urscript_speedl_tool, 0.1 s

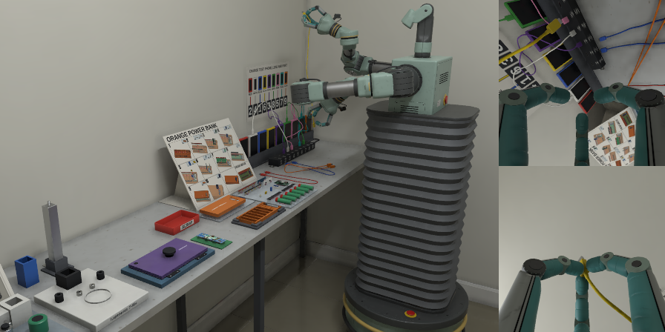R 256 -20 2304, -76 -42 49, -36 91 23, 9, tips 0 -6 133, 13 8 133, -14 8 133. L 290 441 2189, -61 68 40, 57 73 -37, 36, tips 0 26 133, 22 -13 132, -22 -13 132. Base. Camera 679, 0 29 96, 100 0 0

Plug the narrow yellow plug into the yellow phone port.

speedl(in_tool([0.000, 0.000, 0.000, 0.00, 0.00, 0.00]), a=5) # right
rq_move(243) # right
set_thumb([0.000, 0.000, 0.000]) # right
set_index([0.000, 0.000, 0.000]) # right
set_middle([0.000, 0.000, 0.000]) # right
speedl(in_tool([0.068, -0.005, 0.006, 0.00, 0.00, 0.00]), a=5) # left
rq_move(191) # left
set_thumb([0.000, 0.000, 0.000]) # left
set_index([0.000, 0.000, 0.000]) # left
set_middle([0.000, 0.000, 0.000]) # left
set_base([0.000, 0.000, 0.00])
